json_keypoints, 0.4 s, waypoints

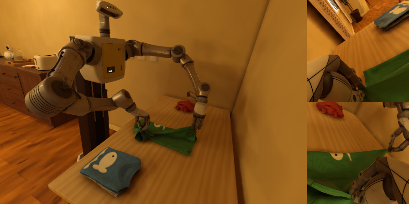R 426 -124 829, 2 2 -100, 79 61 2, 0, tips 19 52 131, 28 58 135, 6 60 135, -11 54 132. L 717 -3 870, 0 -2 -100, -17 99 -2, 0, tips 19 -50 131, 25 -64 136, 7 -59 134, -11 -56 131. Base. Camera 777 -768 1313, -37 84 -39, 90 43 8
{"right": {"points": [423.6, -126.1, 948.5, 418.0, -130.2, 828.3, 433.8, -118.0, 828.8], "thumb": [19.1, 52.2, 130.8], "index": [27.5, 58.0, 135.2], "middle": [5.9, 59.5, 134.7], "ring": [-11.1, 54.1, 131.8]}, "left": {"points": [716.1, -0.7, 989.6, 714.9, 6.6, 869.4, 718.2, -13.1, 869.8], "thumb": [18.8, -50.3, 130.8], "index": [24.9, -63.7, 136.0], "middle": [6.7, -59.2, 134.4], "ring": [-11.0, -55.6, 131.4]}, "base": [0.0, 0.0, 0.000]}

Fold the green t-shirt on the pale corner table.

{"right": {"points": [423.0, -123.9, 958.1, 417.1, -128.2, 838.0, 432.9, -115.9, 838.4], "thumb": [21.1, 72.4, 121.1], "index": [21.6, 41.1, 128.3], "middle": [5.8, 51.1, 130.9], "ring": [-11.1, 53.5, 131.7]}, "left": {"points": [716.1, -0.7, 989.4, 714.9, 6.6, 869.2, 718.2, -13.1, 869.6], "thumb": [20.8, -70.3, 120.8], "index": [22.2, -44.8, 128.6], "middle": [6.2, -52.6, 130.7], "ring": [-11.0, -55.9, 131.4]}}
